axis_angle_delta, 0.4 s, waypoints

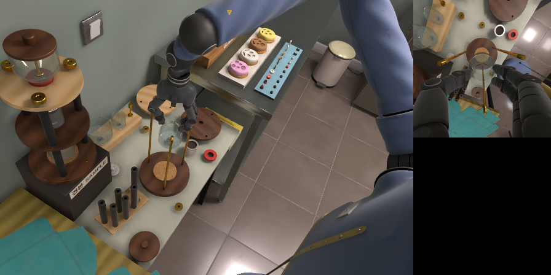R 701 1 1063, 1 -2 -100, -82 -57 1, 42, tips 0 -33 176, 15 31 178, -15 32 178. Camera 298 517 1816, 29 -56 -77, -75 -64 18

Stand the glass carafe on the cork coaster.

position: 0.1 0.0 -13.6; rotation: 0.75 0.66 0.07 0.2; gripper: 2.7; thumb: 0.0 1.5 -0.4; index: 0.0 -1.1 -0.3; middle: 0.0 -1.1 -0.3
